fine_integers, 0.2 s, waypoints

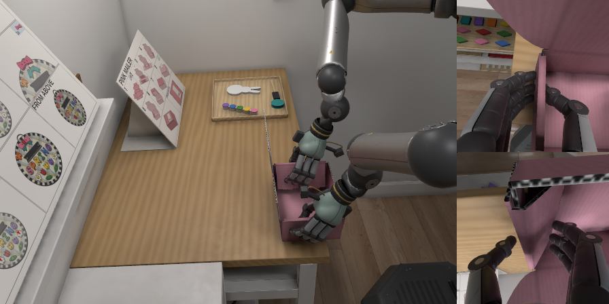R 545 -102 46, 45 5 -89, -3 100 4, 56, tips 0 -38 145, 23 40 147, 0 36 146, -23 36 147. L 556 125 39, 59 -1 -81, -1 -100 0, 3, tips 0 19 143, 23 -2 144, 0 -2 144, -23 -1 145. Base. Camera 700 901 890, 2 -80 -60, -100 1 -6
54501,-10248,4562,-216,26687,680,5576,0,-3786,14514,2303,4001,14722,0,3561,14635,-2303,3643,14707,55599,12461,3895,29799,-158,9777,332,0,1938,14271,2303,-177,14435,0,-164,14428,-2303,-132,14495,0,0,0

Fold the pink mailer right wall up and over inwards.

55454,-10881,3935,-368,25514,1143,5629,0,-3753,14511,2303,3689,14771,0,3549,14649,-2303,3682,14749,55592,12426,3419,29848,-158,9706,0,0,-312,13337,2303,1331,13583,0,1256,13659,-2303,1719,13417,3,4,-4
